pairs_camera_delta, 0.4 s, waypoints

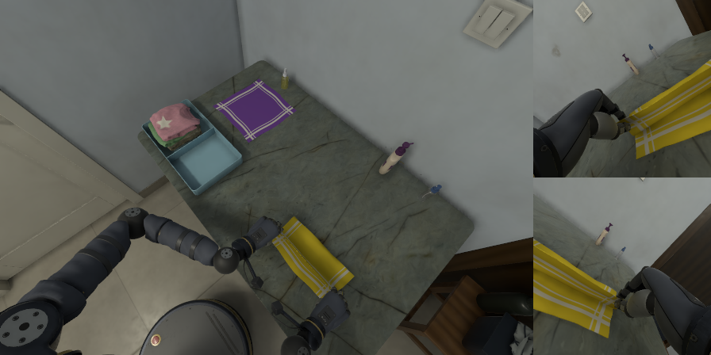R 205 352 736, 40 8 91, 65 -73 -22, 0, tips 15 41 125, 18 52 126, 6 45 63, -10 43 56, -22 41 51. L 43 183 822, 40 8 91, -65 73 22, 0, tips 16 -39 125, 18 -53 126, 6 -45 63, -10 -43 56, -22 -42 51. Base. Camera 876, -2 -44 -90

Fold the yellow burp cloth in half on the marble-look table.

R: position x=-8 y=+14 z=+13 rotation rx=+1.8 ry=+2.0 rz=-1.0 thumb thumb_x=+2 thumb_y=+20 thumb_z=-7 index index_x=+2 index_y=-19 index_z=-8 middle middle_x=+0 middle_y=+0 middle_z=+0 ring ring_x=+0 ring_y=+0 ring_z=+0 little little_x=+1 little_y=-1 little_z=+1 | L: position x=-8 y=+14 z=+13 rotation rx=+2.1 ry=+1.8 rz=-0.9 thumb thumb_x=+1 thumb_y=-22 thumb_z=-9 index index_x=+2 index_y=+22 index_z=-9 middle middle_x=+0 middle_y=+1 middle_z=+0 ring ring_x=+0 ring_y=+0 ring_z=+0 little little_x=+1 little_y=+0 little_z=+0 | base forward=+0 left=+0 turn_left=+0.0
